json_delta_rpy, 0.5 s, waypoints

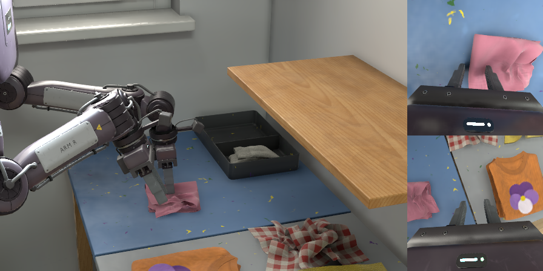R 420 -123 130, 43 -18 -88, -11 -98 14, 36. L 465 122 14, 8 -6 -99, -4 -100 5, 42. Base. Camera 299 -1371 845, 15 90 -42, 99 -16 1

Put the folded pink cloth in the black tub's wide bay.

{"right": {"position": {"x": 0.9, "y": -0.6, "z": -0.6}}, "left": {"position": {"x": -0.9, "y": -10.9, "z": -5.2}, "rotation": {"roll": 0.1, "pitch": -0.1, "yaw": -0.1}, "grip": 0.00}, "base": {"forward": 0.0, "left": 0.1, "turn_left": 0.0}}
